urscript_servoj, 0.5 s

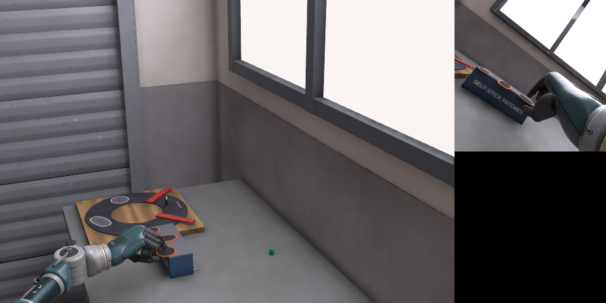R joints -9 50 -30 131 -53 -44 87, 483 -158 67, 80 5 -60, 59 5 80, 10, tips 15 29 124, 15 64 125, 6 44 75, -10 40 66, -22 39 60. Torso joints 634. Base. Camera 66 -1438 783, 41 85 -33, 90 -44 -2
servoj([-0.1506, 0.8646, -0.5255, 2.2815, -0.9314, -0.7639, 1.5165])
rq_move(228)
set_thumb([0.015, 0.029, 0.124])
set_index([0.015, 0.064, 0.125])
set_middle([0.006, 0.044, 0.075])
set_ring([-0.010, 0.040, 0.066])
set_little([-0.022, 0.039, 0.060])
set_torso([0.634])
set_base([0.000, 0.000, 0.0000])

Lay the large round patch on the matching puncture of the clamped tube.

servoj([-0.1410, 0.8609, -0.5266, 2.2742, -0.9234, -0.7599, 1.5108])
rq_move(246)
set_thumb([0.015, 0.034, 0.124])
set_index([0.015, 0.059, 0.125])
set_little([-0.021, 0.039, 0.060])
set_base([0.000, 0.000, -0.0001])
